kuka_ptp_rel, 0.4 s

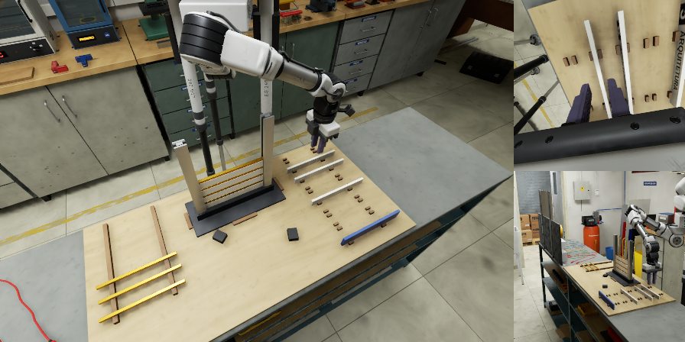R joints -1 123 -105 126 112 -60 -3, 425 339 91, 0 0 -100, 87 50 0, 26. Torso joints 671. Base. Camera 1069 180 695, -66 -5 -75, -6 100 -2

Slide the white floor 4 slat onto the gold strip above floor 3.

PTP_REL {A1 -3.29, A2 -4.66, A3 -6.42, A4 -0.22, A5 -7.66, A6 2.80, A7 3.79}
